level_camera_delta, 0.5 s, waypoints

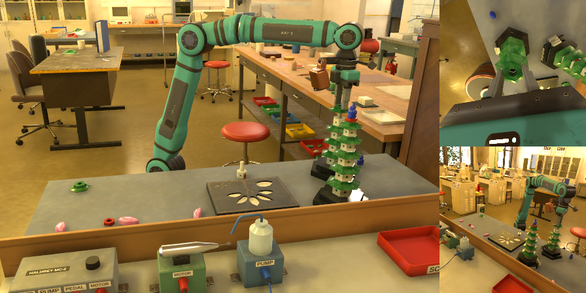R 412 359 1290, -1 100 1, 21 1 -98, 38. Camera 619, 0 37 93, 100 0 0

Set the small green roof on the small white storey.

R500516500500500500489
